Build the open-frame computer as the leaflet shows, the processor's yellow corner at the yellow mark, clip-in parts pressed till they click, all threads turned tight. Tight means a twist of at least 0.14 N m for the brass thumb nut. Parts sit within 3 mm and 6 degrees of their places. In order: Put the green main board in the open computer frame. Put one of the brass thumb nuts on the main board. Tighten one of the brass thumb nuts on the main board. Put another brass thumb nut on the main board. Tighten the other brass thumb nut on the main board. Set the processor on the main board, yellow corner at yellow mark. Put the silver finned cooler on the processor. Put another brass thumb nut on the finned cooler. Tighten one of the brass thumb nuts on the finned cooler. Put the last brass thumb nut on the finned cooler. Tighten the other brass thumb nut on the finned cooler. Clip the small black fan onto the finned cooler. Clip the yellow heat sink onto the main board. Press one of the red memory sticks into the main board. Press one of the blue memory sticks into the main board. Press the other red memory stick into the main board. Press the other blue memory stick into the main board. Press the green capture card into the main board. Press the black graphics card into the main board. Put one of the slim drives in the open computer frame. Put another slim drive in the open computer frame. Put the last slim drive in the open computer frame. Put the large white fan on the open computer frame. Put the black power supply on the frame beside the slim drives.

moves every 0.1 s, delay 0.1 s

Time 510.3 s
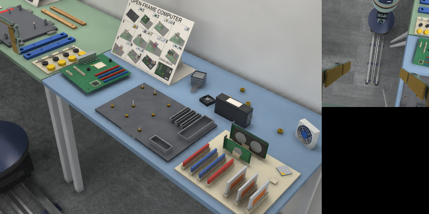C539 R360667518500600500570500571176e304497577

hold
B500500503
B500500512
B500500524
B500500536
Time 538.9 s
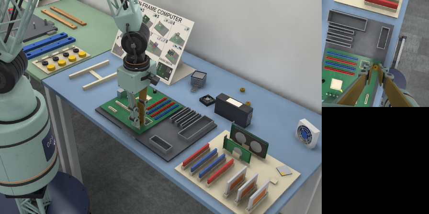C539 R481729518500600500437500422020e438534522

R500505500
R500504500
hold
hold
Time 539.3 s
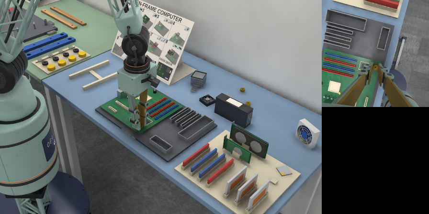C539 R481731518501600499438500422020e440536522

hold
R500501500
R500503500500503500500
R500503500500518500500
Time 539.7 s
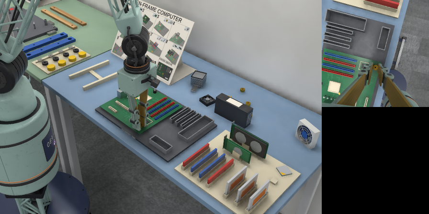C539 R481731518501600499437500422020e441536522

R501502499500533500500
R500502499500541500500
R500502499501543499500
R500502499500543499500
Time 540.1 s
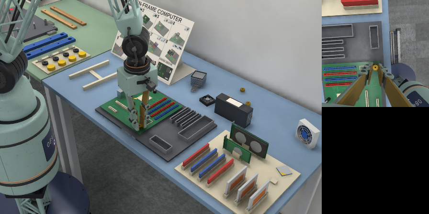C539 R481732518500600499412500452020e441536522

R500502499500543500500
R500502500500531500500
R500502499500514500500
hold
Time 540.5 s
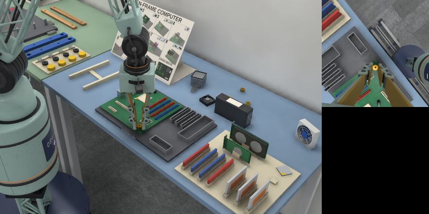C539 R481732518501600499400501506020e441536522

hold
R500501499500500500510
R500501499500500500506
hold
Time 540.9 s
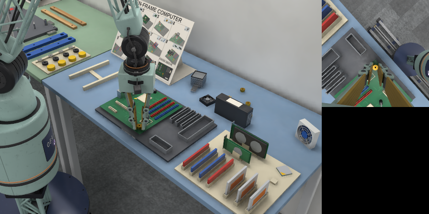C539 R481732518500600500400501509020e441536521

hold
hold
R500498506
R501495513
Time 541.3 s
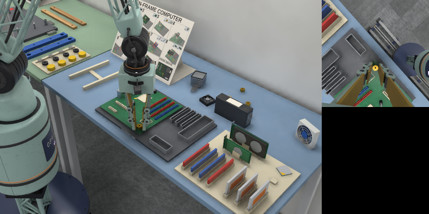C539 R481732517501600500400501509026e441536521

R500495513
R497498506
R496500496
R496500488
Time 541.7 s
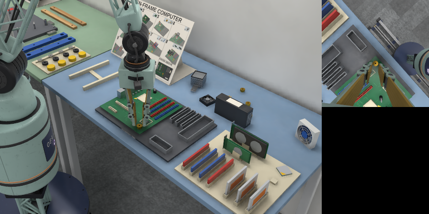C539 R481730521501600499400501508026e439535524

R497500483
R496501482
R501501486
R505501492
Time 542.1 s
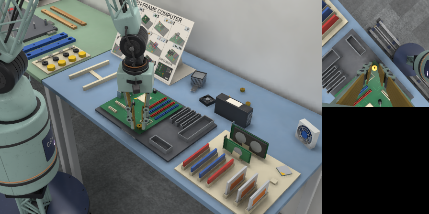C539 R481730516501600500400501508027e439535520

R508501503
R505500512
R504500517
R504500518
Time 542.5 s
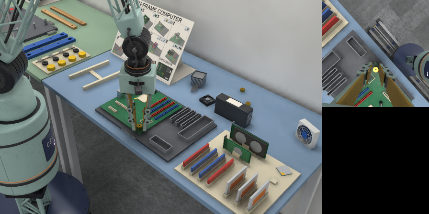C539 R482731516500600500400500508027e440536521

R500500514
R495499507
R493499497
R495500488
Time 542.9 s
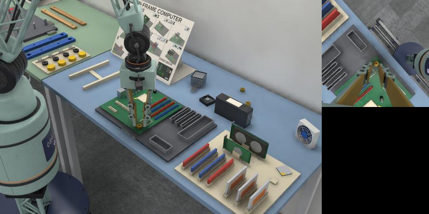C539 R481731521500600499400500508026e440535525

R497501483
R496501481
R501500486
R506500493
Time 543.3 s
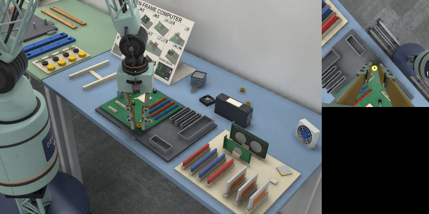C539 R480731516501600500400501508027e439535520

R508500503
R505501512
R504501517
R504500519
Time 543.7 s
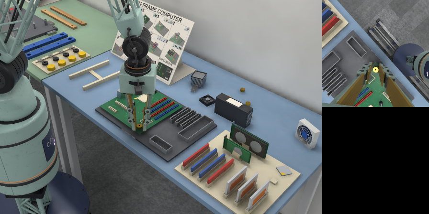C539 R482731516500600500400500508027e440536521

R500500514
R495500507
R493500497
R495500488
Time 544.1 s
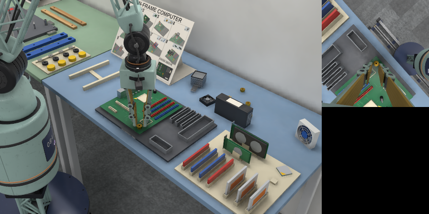C539 R481731521500600499400500508026e440535525

R497500483
R497500481
R500500487
R505500493
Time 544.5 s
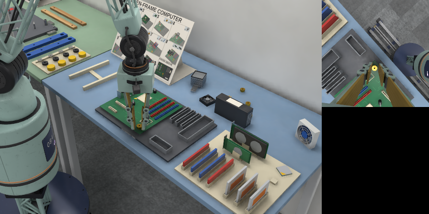C539 R480731516501600500400501508026e440535520

R507500503
R505500511
R504500517
R504500519
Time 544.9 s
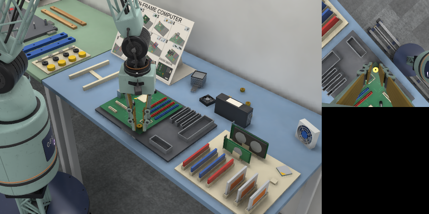C539 R482731516500600500400500508026e440536520

R501500514
R495500507
R493500497
R495500489
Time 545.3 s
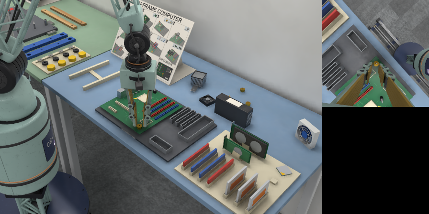C539 R481731521500600499400500509026e440536525

R496500483
R496500481
R500501486
R506500493
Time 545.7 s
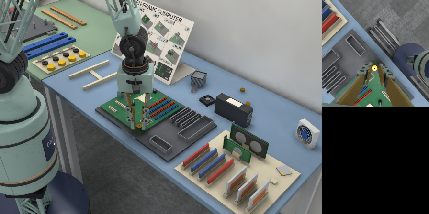C539 R480731516501600500400501508026e439535520

R508500503
R505500512
R504500517
R504500519
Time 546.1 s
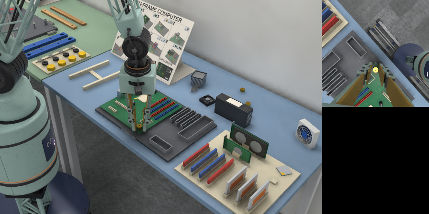C539 R482731516500600500400500508027e441536520

R500500514
R495500507
R493500497
R495500489
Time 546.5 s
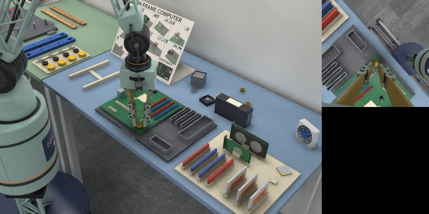C539 R481731521500600499400500508026e440536525

R496500483
R496500481
R501500486
R506500493
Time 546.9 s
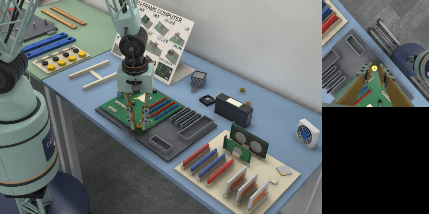C539 R480731516501600500400501508027e440535520

R507501503
R505501512
R504500517
R504500518
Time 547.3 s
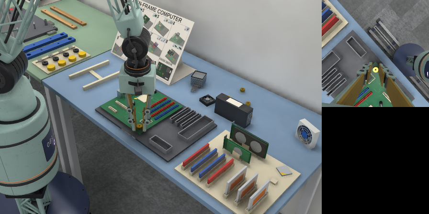C539 R482731516500600500400500508027e441536520

R501502509
R498504496
R497504489501500500500
hold
